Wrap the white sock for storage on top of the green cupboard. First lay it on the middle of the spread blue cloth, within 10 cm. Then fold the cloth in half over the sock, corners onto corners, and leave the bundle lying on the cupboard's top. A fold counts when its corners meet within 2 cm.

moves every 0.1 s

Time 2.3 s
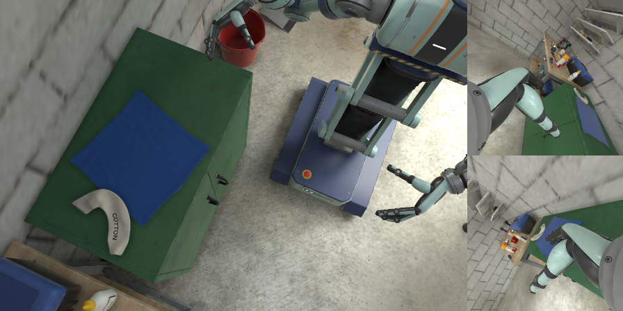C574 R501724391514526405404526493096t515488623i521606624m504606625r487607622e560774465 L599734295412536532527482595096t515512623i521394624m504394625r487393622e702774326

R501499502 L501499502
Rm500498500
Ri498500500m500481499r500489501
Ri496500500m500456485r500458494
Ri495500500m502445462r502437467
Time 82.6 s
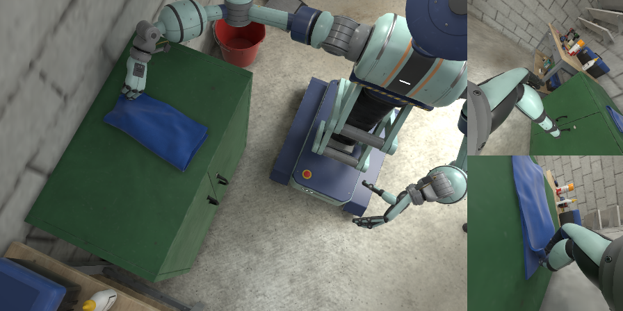C574 R415782386440578482512487402000t515539624i516557625m507545565r490542558e508768457 L599784295412536532527482595096t515512623i521394624m504394625r487393622e702823326

R502500504t500495501i500502500m499499509r500497507
R502499504501500500500t500492501i499505500r500499506
R502499505502500500500t500497500i499503500m500499504
R503499508504500501500t500495500i499504500
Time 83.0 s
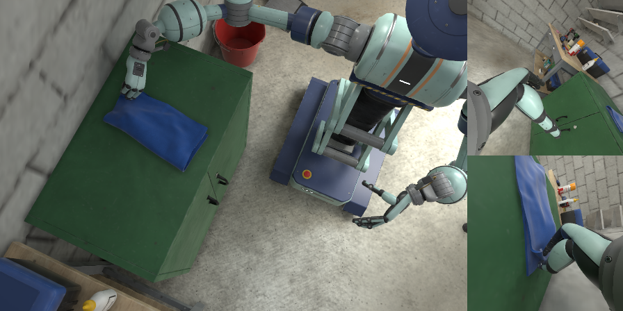C574 R415783387440578484512489401006t515531625i515562625m506544574r490540566e508767457 L599784295412536532527482595096t515512623i521394624m504394625r487393622e702823326

R504499512506500501500i500503500
R505500517508500501500i500503500
R505499521510500501500
R505499521510500501500
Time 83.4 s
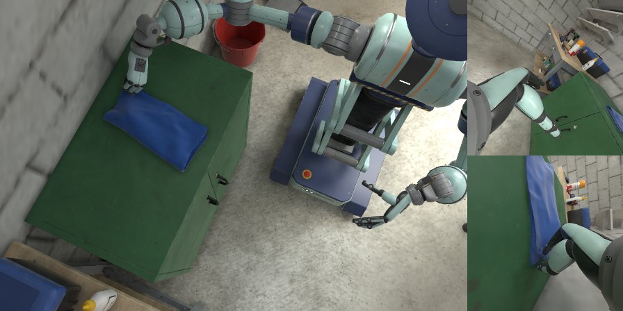C574 R416783394439579493512501401011t515529624i515565625m506543574r490540566e509768459 L599784295412536532527482595096t515512623i521394624m504394625r487393622e702823326

R504498517508500501500
R503491510
R504482503501501500500t500498500i499501500
R509474498496504499500i500502500
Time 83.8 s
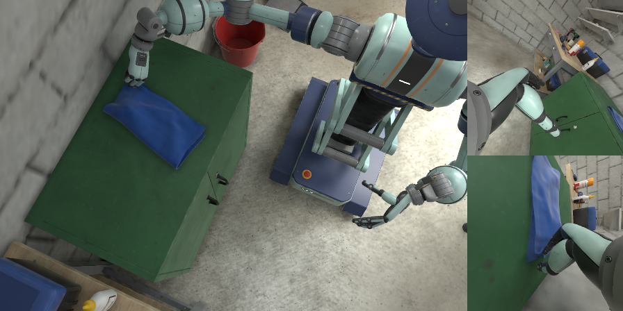C574 R417779399438579499511508401011t515528624i515566625m506543574r490540566e509768459 L599784295412536532527482595096t515512623i521394624m504394625r487393622e702823326

R515472494491508497500i500501500
R518475493488511496500t500496500i500504500
R520477492486512496500t500498500i500501500
R521479492486511497500t500496500i500504500
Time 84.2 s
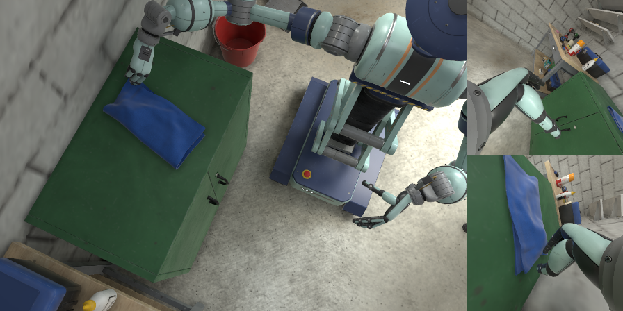C574 R424769396442581495497492400016t515525624i515569625m506543574r490540566e511772460 L599784295412536532527482595096t515512623i521394624m504394625r487393622e702823326

R521479492486511497500t500499500i500501500e502504503
R520479492486512496500t500496500i499505500
R520479492486512496500t500499500i499501500
R520478492486511496500t500496500i499504500
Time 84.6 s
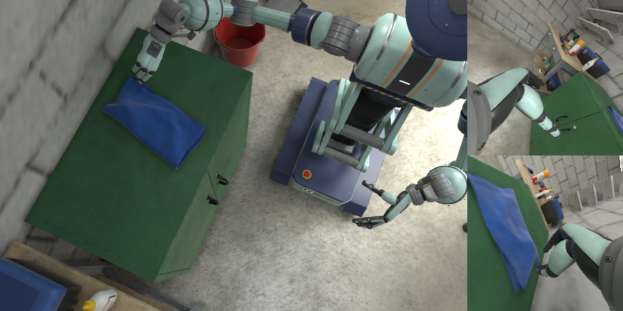C574 R433760391444582489479473406021t515522624i515572625m506543574r490540566e513777462 L599784295412536532527482595096t515512623i521394624m504394625r487393622e702823326

R520480493487511496500t500499500i500501500
R518483494488510497500t500495500i500504500
R514486495490507498500t500494500i500506500
R508491498495504499500
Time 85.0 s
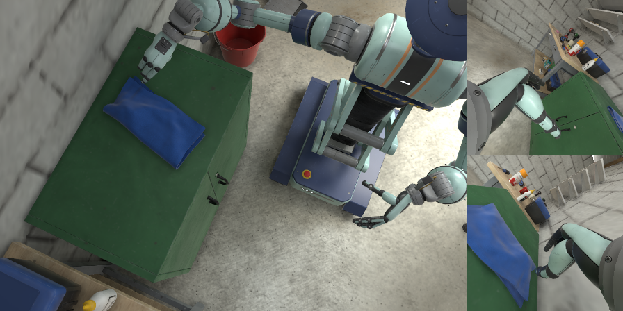C574 R440753388445582482465458416027t515518624i515576625m506543574r490540566e514780462 L599784295412536532527482595096t515512623i521394624m504394625r487393622e702823326

hold
hold
hold
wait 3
R500500502
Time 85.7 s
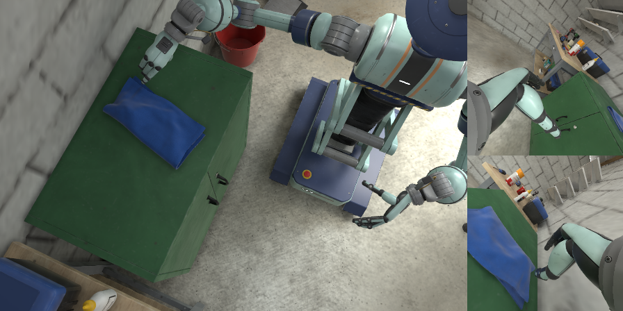C574 R440752388445582482464458417031t514515624i515579625m506543574r490540566e514780462 L599784295412536532527482595096t515512623i521394624m504394625r487393622e702823326

hold
hold
hold
R507503495501504500500
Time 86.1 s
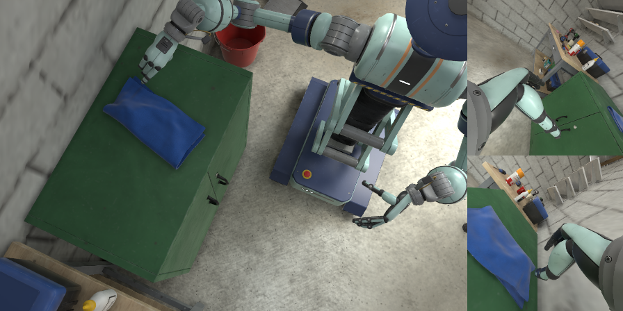C574 R440753388445582483463458417031t514515624i515579625m506543574r490540566e514780462 L599784295412536532527482595096t515512623i521394624m504394625r487393622e702823326

R515507489502508499500t500501500i500498500
R522511484504511499500
R526514480505514500500t500503500
R528516478505515500500t501503500i501497500e490475496
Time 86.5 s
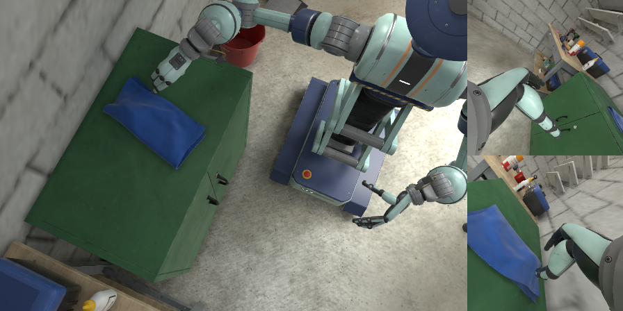C574 R449759380444583498448463423029t515517624i515577625m506543574r490540566e514779462 L599784295412536532527482595096t515512623i521394624m504394625r487393622e702823326

R529516477506516500500t501508499i501493499m500500498r500501498
R529516477506516499500t500502500i500498500m500501500r500501500
R529517477506516499500t500503500i500497500m500501500
R529517477506516499500t500499500i499500500m500500501r500499501
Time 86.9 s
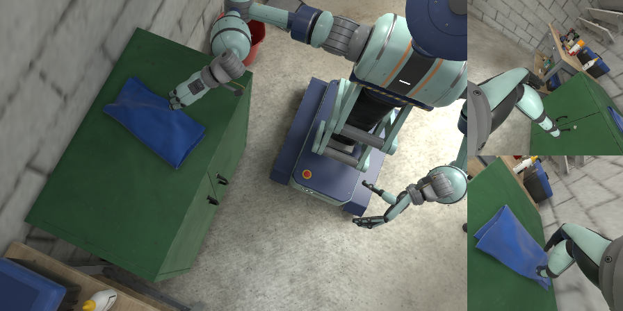C574 R461766370447583519430471435023t515521624i515573625m506544574r490541566e509766458 L599784295412536532527482595096t515512623i521394624m504394625r487393622e702823326

R527517479506516499500t500503500i500497500
R526516480506516500500t500500501i500499500
R526516480506515500500t500502500i500497500
R521513483504512499500t500507499i500493499m500500498r500501498e495449447
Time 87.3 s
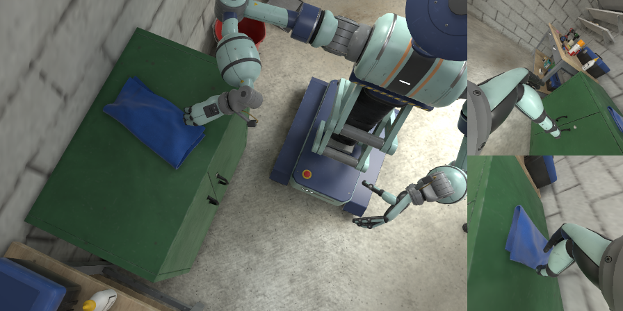C574 R473773361453580538417476449020t515522625i515571625m506543574r490540566e503742443 L599784295412536532527482595096t515512623i521394624m504394625r487393622e702823326

R515509488503509499500t500501500i500499500m500500501r500501500
R508504495501505499500i500502500m500500501r500500501
hold
Rt500498500
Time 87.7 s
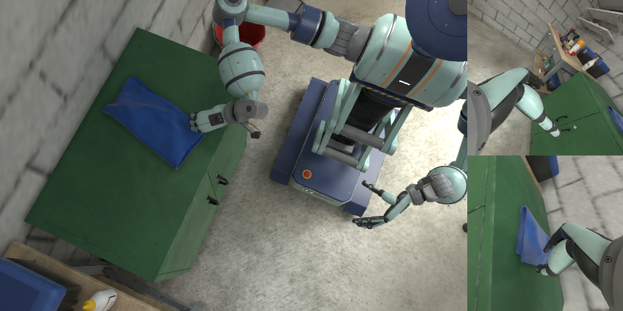C574 R476775359457580542414477454019t515523625i515571625m506543574r490540566e502735434 L599784295412536532527482595096t515512623i521394624m504394625r487393622e702823326

R500499502500500500500
R500500502i500499500
R501507501
R501514500t500501500
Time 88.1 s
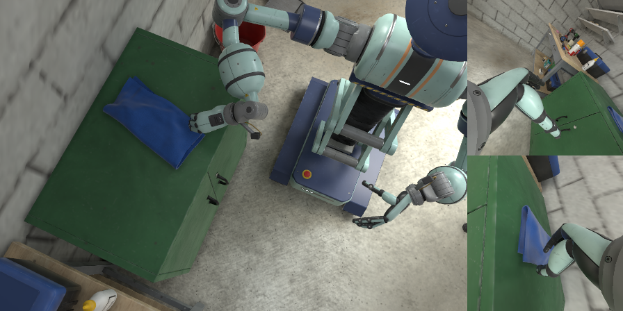C574 R476778358457580542414477455020t515522624i515571625m506543574r490540566e502735434 L599784295412536532527482595096t515512623i521394624m504394625r487393622e702823326

R501517499t500504500i500498500r500500499
R501517499t500508499i500494499m500500498r500500497
R500512500t500502500i500499500m500501500r500500499
R499506501t500501500i500499500m500500501r500500501
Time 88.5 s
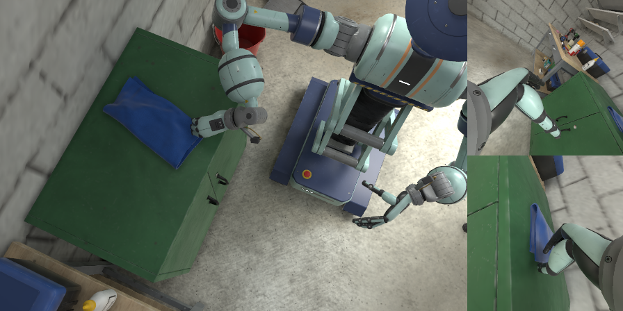C574 R476784357457580542414477454013t515527624i516568625m506544573r490540565e502735432 L599784295412536532527482595096t515512623i521394624m504394625r487393622e702823326

R499501501t500504499i500496499m500500499r500501500
R499500500t500502500i499499500m500500501r500500501
R499499500t500503500i499498500
R498499501t500502501i500497501m500500501
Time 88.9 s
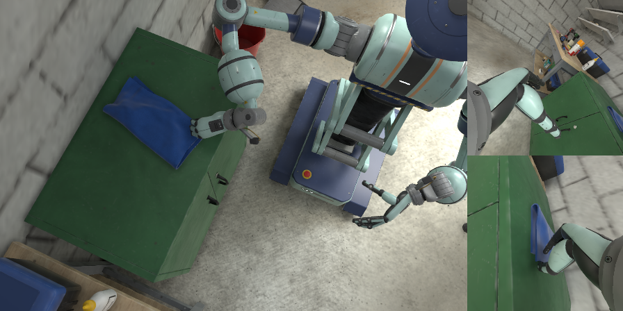C574 R475784357457580542414477454010t515530624i515567625m506543574r490540566e502735431 L599784295412536532527482595096t515512623i521394624m504394625r487393622e702823326

Rt500503501i500497501
R499500501t500504500i500496500
R499500501t500505500i501495500
R499499501t500505500i501494500
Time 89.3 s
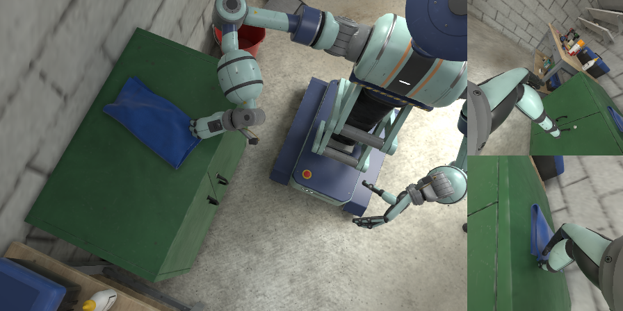C574 R474785357457580542414477454003t515535625i516561626m506543574r490540566e502735431 L599784295412536532527482595096t515512623i521394624m504394625r487393622e702823326

R499499501t500505500
R499499501t500505500i500495500
Rt500505500i501494500
Rt500505500
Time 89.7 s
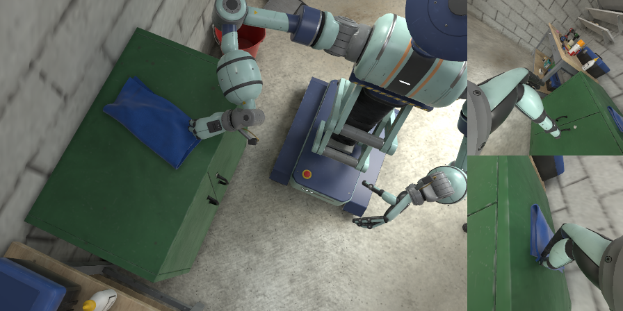C574 R474785356457580542414477454000t515540625i516556626m506543574r490540566e502735431 L599784295412536532527482595096t515512623i521394624m504394625r487393622e702823326

Rt500506499i501494499
R500500502t500506499i501493498
Rt500506499
Rt500505500i500494499
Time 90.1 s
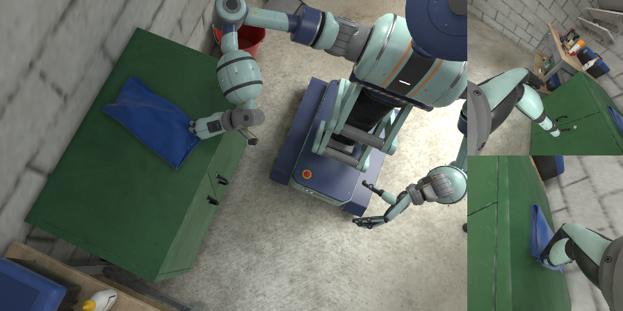C574 R474785356457580542414477454000t515543625i517553626m506543574r490540566e502735431 L599784295412536532527482595096t515512623i521394624m504394625r487393622e702823326

R500499502
R500498502t501499499i499500500
R500496502t501494498i500504499
R500494502t501500498i500498499
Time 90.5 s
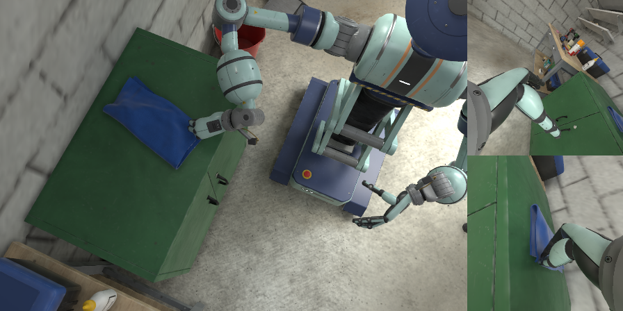C574 R474784356457580542414477454000t515539625i516554625m506543574r490540566e502735431 L599784295412536532527482595096t515512623i521394624m504394625r487393622e702823326

R500493502t500499499i500501499
R501494502t500498500i500502500
R503496503499500501500t500494500i499506500
R504497505499500502500t500497500i499503500
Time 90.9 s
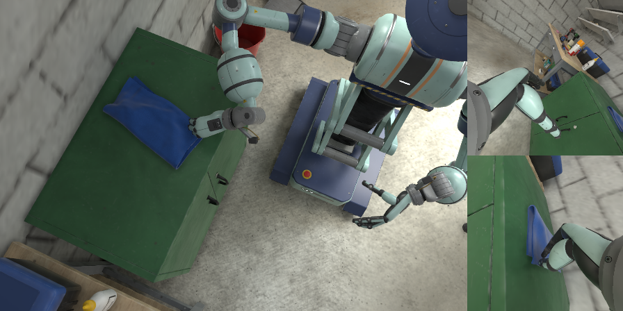C574 R474782357456580541414476455000t515536624i516557625m506543574r490540566e502735432 L599784295412536532527482595096t515512623i521394624m504394625r487393622e702823326

R505498506499500503500t500495500i499505500
R505499506498500503500t500498500i500502500
R504501505498500503500t500495500i499506500
R503503504t500498500i499502500
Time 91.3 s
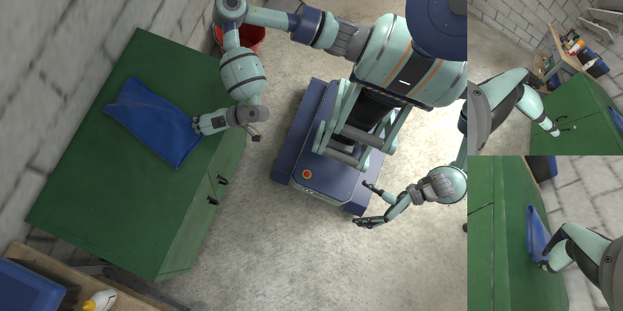C574 R476782358452579539415471455005t515532624i515561625m506544574r490540566e502736433 L599784295412536532527482595096t515512623i521394624m504394625r487393622e702823326

R501507503500500501500t500495500i499505500
R500509502t500494500i499506500
R499506502t500494500
R500502502i500504500
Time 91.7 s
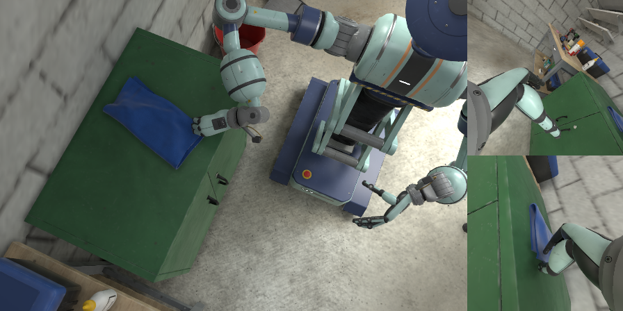C574 R476785358452578539416471455012t513529623i515567625m506544574r490540566e502736433 L599784295412536532527482595096t515512623i521394624m504394625r487393622e702823326

Rt502495501
hold
R499501502501500499500t503492501i500502500
R498502501502500495500t503491501
R497502500504500492500t504490501i500502500
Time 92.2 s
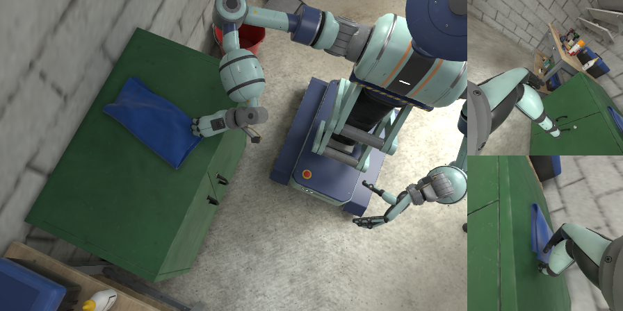C574 R475785358455580541414475455014t513527623i515570625m506544574r490540566e502736432 L599784295412536532527482595096t515512623i521394624m504394625r487393622e702823326

R496502501505500491500t504489502
R497502501505500492500t503495501i500499500
R498502501t502501501i500497500
R499502501500500500500t502507499i500493499m500500497r500500497
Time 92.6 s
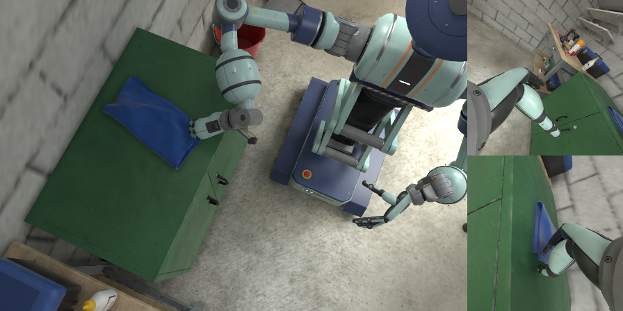C574 R475785357462581545413485454016t513524624i515568625m506543574r490540566e502734431 L599784295412536532527482595096t515512623i521394624m504394625r487393622e702823326

R499501502t503511498i501491498
R498501502498500502500t503508499i501494499m500500497r500500497
R498501501t502508498i501493498m500500497r500500497
R499501501499500502500i501494499m500500497
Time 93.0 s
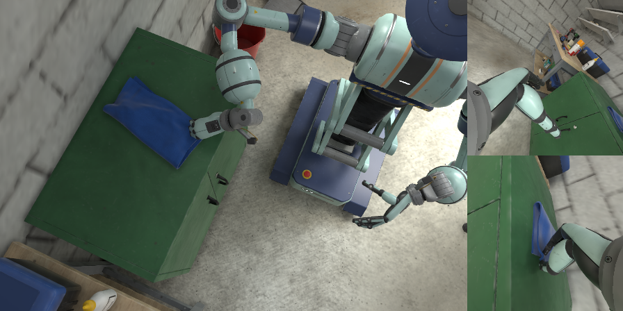C574 R474786357460581543413482454002t515535622i516561623m507543569r490540562e502735431 L599784295412536532527482595096t515512623i521394624m504394625r487393622e702823326

R499500501499500502500t502505499m500500497r500500497
R499500501499500502500i500496499m500500497r500501497
Rt501503500i500496499m500500497
R500500502499500501500t500503500i500496499m500500497r500501497
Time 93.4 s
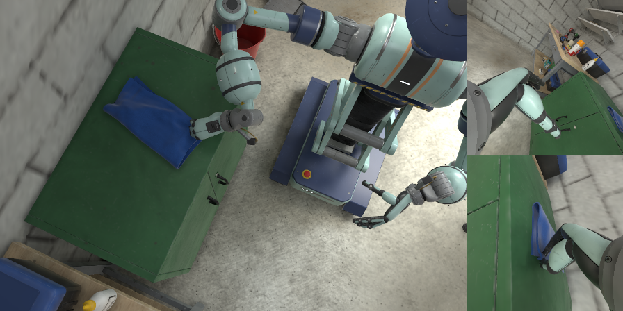C574 R473786357458580543414479454000t515538622i516558623m507543566r490541558e502735431 L599784295412536532527482595096t515512623i521394624m504394625r487393622e702823326

R499500502499500502500m500500497r500501498
R499500501499500502500t501503499i501496499m500501498r500501498
R499500501499500502500t501503499i501495499r500501499
Rm500501499r500501499
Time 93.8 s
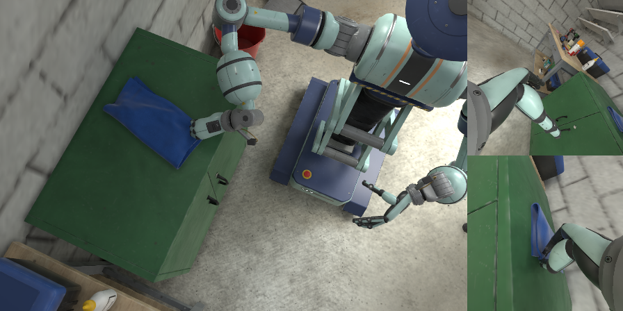C574 R473786357456580541414476455000t515539622i517557623m507544563r490542556e502735431 L599784295412536532527482595096t515512623i521394624m504394625r487393622e702823326

hold
R499499502500500499500t501504499
hold
R499499501501500499500
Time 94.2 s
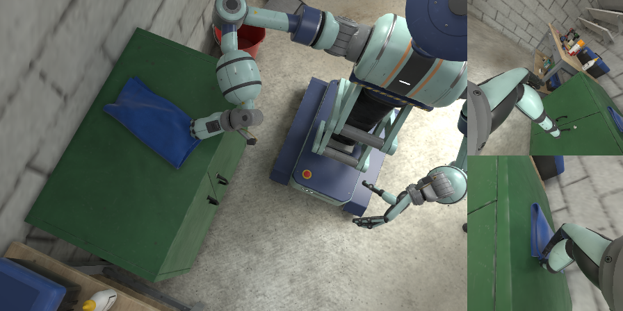C574 R473786357456580541414477455000t515539622i517556623m507545563r490543556e502735431 L599784295412536532527482595096t515512623i521394624m504394625r487393622e702823326

Rt500501500i500499500
Rt500500501
R500499502t500499501i500501501m500500502r500500502
Rm500500503r500499502
Ri500499500r500499503
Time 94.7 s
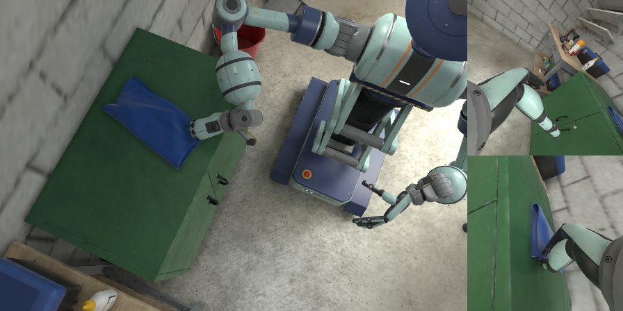C574 R473785356457580542414477454000t515538623i516558624m507545564r490543557e502735431 L599784295412536532527482595096t515512623i521394624m504394625r487393622e702823326

Rt500501500m500500502
R500498502
R500494501
R500489500m500500501
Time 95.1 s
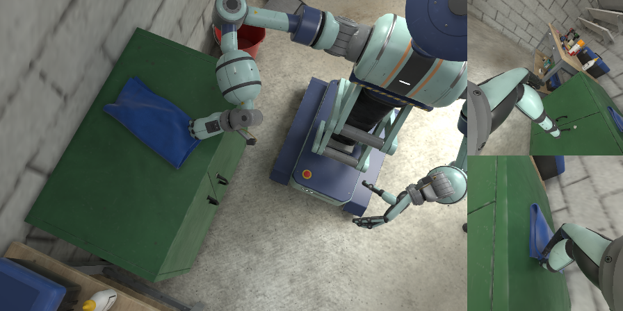C574 R473784356457580542414478454000t515538623i516557624m507544566r490542559e502735431 L599784295412536532527482595096t515512623i521394624m504394625r487393622e702823326

R501485498
R502485496
R503489494
R504492493
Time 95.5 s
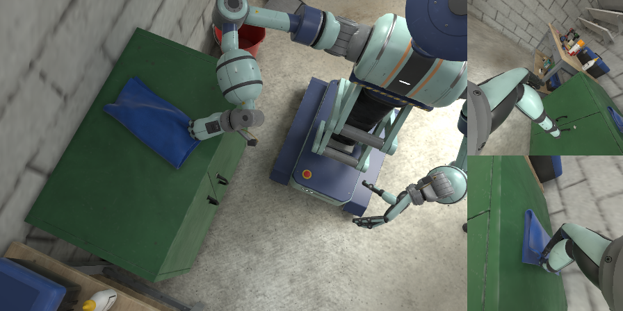C574 R473779354457580542414477454000t515538623i516557624m507544567r490542559e502732429 L599784295412536532527482595096t515512623i521394624m504394625r487393622e702823326

hold
R501498500
hold
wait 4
R499502500
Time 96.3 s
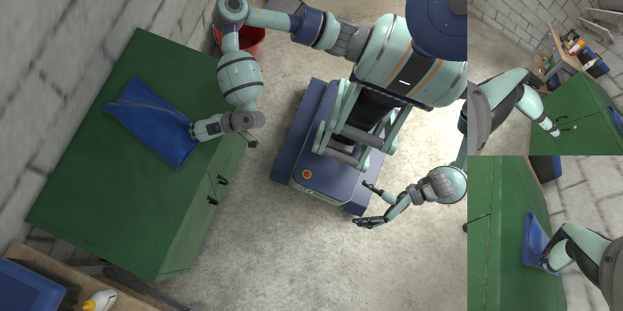C574 R474779353457580542414477454000t515538623i516557624m507544567r490542559e502730428 L599784295412536532527482595096t515512623i521394624m504394625r487393622e702823326

R498506497
R498509497
R499509498e501493483
R500508501e502492484
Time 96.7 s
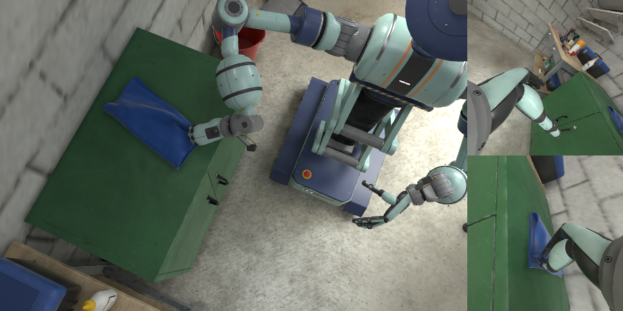C574 R473783351457580542414477454000t515538623i516557624m507544567r490542559e502730425 L599784295412536532527482595096t515512623i521394624m504394625r487393622e702823326

R501507502e502492485
Re501496487
R500500502
hold
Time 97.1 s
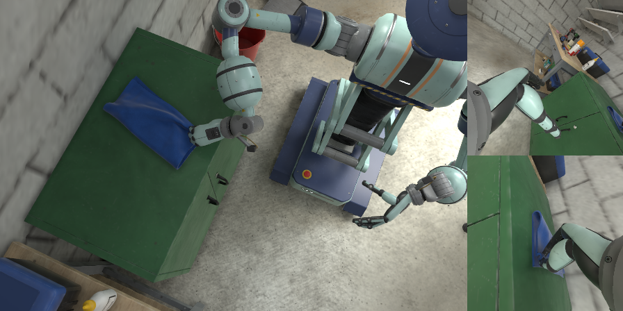C574 R473784351457580542414477454000t515538623i516557624m507544567r490542559e503729425 L599784295412536532527482595096t515512623i521394624m504394625r487393622e702823326

hold
hold
R502498502
R503498503
R503498504r500500501
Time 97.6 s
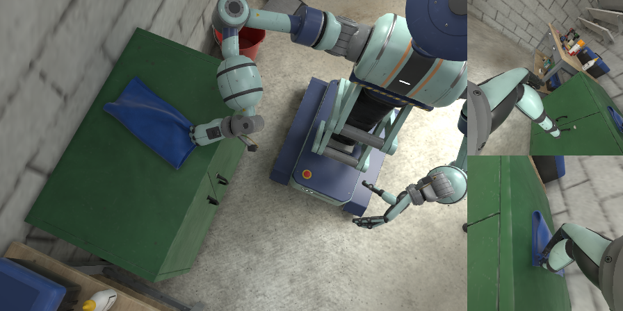C574 R474784351457580542414477454000t515538623i516557624m507544567r490542559e503729425 L599784295412536532527482595096t515512623i521394624m504394625r487393622e702823326

R503498504m500499501
R503497503t500498500i500501500m499500502r500499502
R503497503t500496501i499503501r500499504
R503498503t500491501i499508501m500500502r500499505
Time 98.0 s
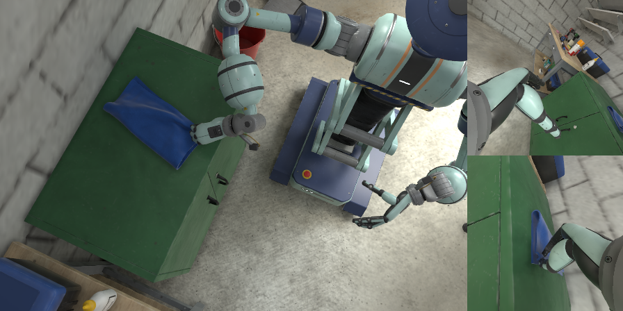C574 R475783352457580542414477454001t515535624i516559625m506544568r490541562e503729425 L599784295412536532527482595096t515512623i521394624m504394625r487393622e702823326

R503497503t500494501i499504501m500500502r500499505
R503495503t500493500i499506500m500500502
R503491504t500498500i500501500m500500502
R504487504t500496500i500504500m500500502
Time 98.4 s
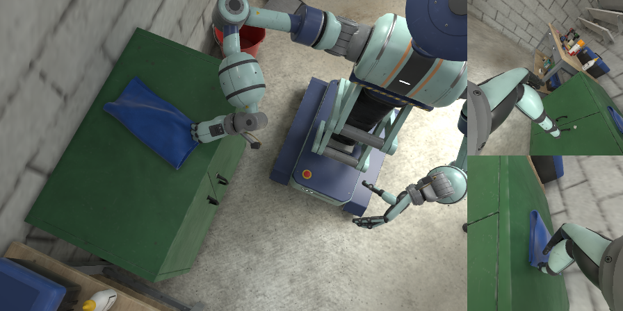C574 R476782353457580542414477454011t515529624i515565625m506544571r490540566e503729426 L599784295412536532527482595096t515512623i521394624m504394625r487393622e702823326

R505484504t500497500i500504500m500500502
R505484504m500500502
R504485504
R503491503m500500501
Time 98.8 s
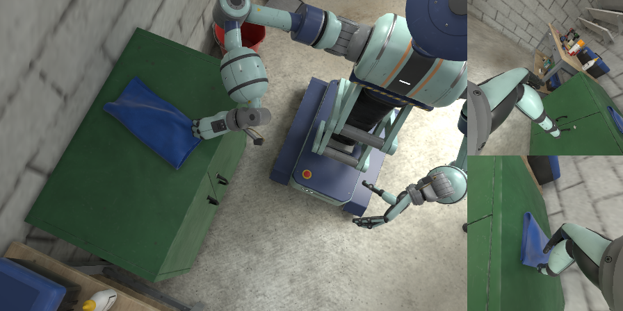C574 R478775354457580542414477454015t515526624i515568625m506544573r490540566e503727428 L599784295412536532527482595096t515512623i521394624m504394625r487393622e702823326

Rm500499501
R500499502
hold
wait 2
R494498508499498500500
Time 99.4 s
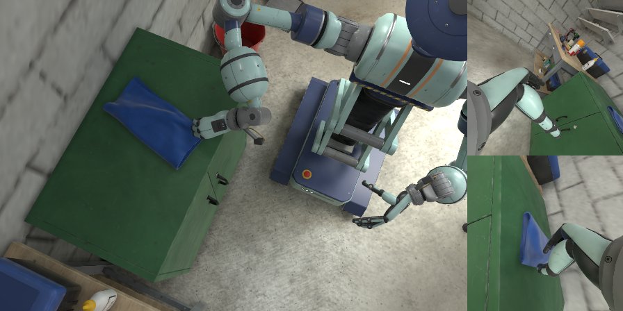C574 R478775354457580542414477454015t515526624i515569625m506543574r490540566e503727428 L599784295412536532527482595096t515512623i521394624m504394625r487393622e702823326

R487496516499494500500
R478494527500491500500
R471492534500488500500
R468492536499487501500
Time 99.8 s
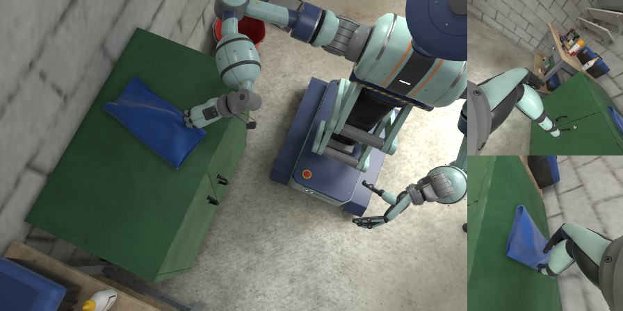C574 R469773363452580536420477444015t515526624i515569625m506543574r490540566e503742445 L599784295412536532527482595096t515512623i521394624m504394625r487393622e702823326

R466492536499486501500t500499500
R464494535500486501500e514563524
R461497536500485501500i500501500e517549519
R459500535500486502500e516537514
